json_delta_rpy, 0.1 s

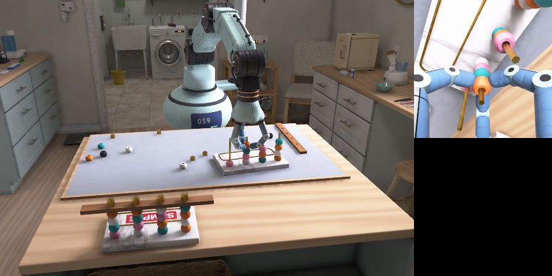R 665 -51 81, 1 0 -100, 100 -6 1, 18, tips 0 -19 132, 15 7 133, -14 8 132. Base. Camera 1562 -448 516, -88 27 -38, 30 95 -1

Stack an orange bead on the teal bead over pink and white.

{"arm": {"grip": 0.12, "thumb": {"thumb_x": 0.0, "thumb_y": 0.0, "thumb_z": 1.0}, "index": {"index_x": 1.1, "index_y": 0.9, "index_z": 1.1}, "middle": {"middle_x": -0.9, "middle_y": 2.0, "middle_z": 1.0}}}
